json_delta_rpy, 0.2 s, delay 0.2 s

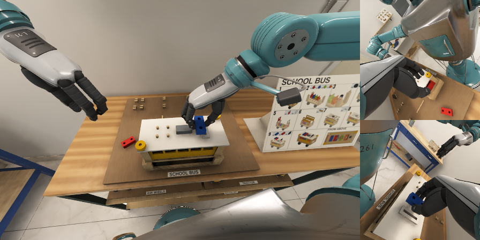R 335 -134 224, 0 1 -100, 25 97 1, 21, tips 15 29 124, 24 65 125, 7 65 125. L 381 120 303, 0 0 -100, 57 82 0, 37, tips 15 -21 125, 24 -73 126, 6 -73 125. Base. Head -16 50. Camera 151 -22 484, 62 -18 -77, -28 -96 0

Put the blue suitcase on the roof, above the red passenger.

{"right": {"position": {"x": 12.5, "y": 37.0, "z": -3.2}, "rotation": {"roll": -0.4, "pitch": -0.3, "yaw": 0.9}, "grip": 0.07}}
